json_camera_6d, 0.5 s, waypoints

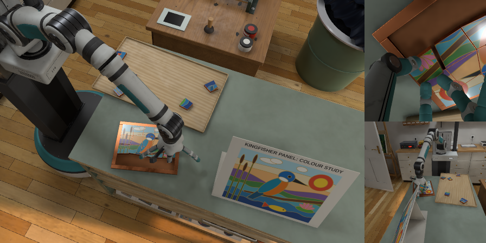R -49 120 1126, -4 43 90, 4 -90 43, 33, tips 0 -23 148, 112 -36 129, 14 23 149, -13 20 149, -112 -36 129. Base. Camera 1113, 4 -43 -90
{"arm": {"position": [-0.049, 0.120, 1.126], "rotation": [-0.998, -0.056, -0.020, 0.042, -0.901, 0.432], "gripper": 0.033, "thumb": [0.000, -0.023, 0.148], "index": [0.112, -0.036, 0.129], "middle": [0.014, 0.023, 0.149], "ring": [-0.013, 0.020, 0.149], "little": [-0.112, -0.036, 0.129]}, "base": [0.000, 0.000, 0.000]}

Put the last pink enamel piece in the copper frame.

{"arm": {"position": [-0.053, 0.119, 1.135], "rotation": [-0.998, -0.052, -0.025, 0.036, -0.901, 0.433], "gripper": 0.018, "thumb": [0.000, -0.006, 0.140], "index": [0.112, -0.036, 0.130], "middle": [0.011, 0.010, 0.144], "ring": [-0.009, 0.009, 0.144], "little": [-0.112, -0.036, 0.129]}, "base": [0.000, 0.000, 0.000]}
